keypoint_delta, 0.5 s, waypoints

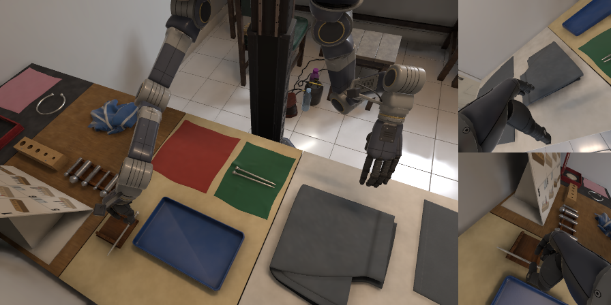R -381 746 312, 0 95 -32, -89 14 42, 8, tips 18 30 107, 18 64 107, 6 44 74, -10 40 66, -22 39 59. L 324 672 423, 0 100 0, 33 0 94, 96, tips 15 12 123, 21 -106 124, 4 -106 125, -13 -107 122, -28 -104 102. Base. Camera 800, -7 81 59, 100 9 0

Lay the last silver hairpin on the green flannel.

R498510499503498497495500501t500500500i500500501m500500500r500501499l500500500 L501500500 B500500500
